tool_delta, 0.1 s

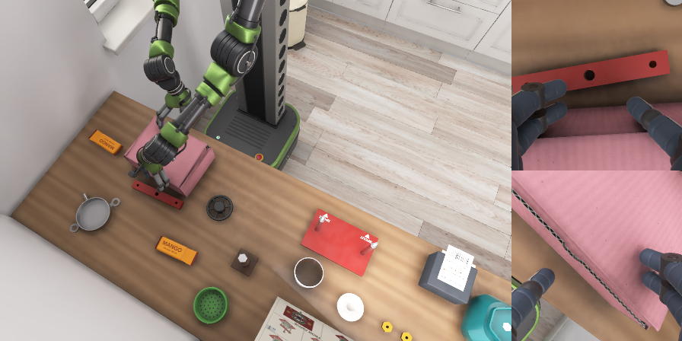R -348 1066 628, -28 84 -46, -84 -44 -30, 80, tips 0 -48 146, 12 47 147, -12 50 147. L -410 1090 425, -16 95 -26, -76 4 64, 55, tips 0 37 145, 12 -35 146, -12 -35 146. Base. Camera 1965, -5 92 39, 100 5 0

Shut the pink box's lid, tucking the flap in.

R494492510501499500497t500500500i500500500m500493500 L500500500500500500501t500500500i500500500m500500500
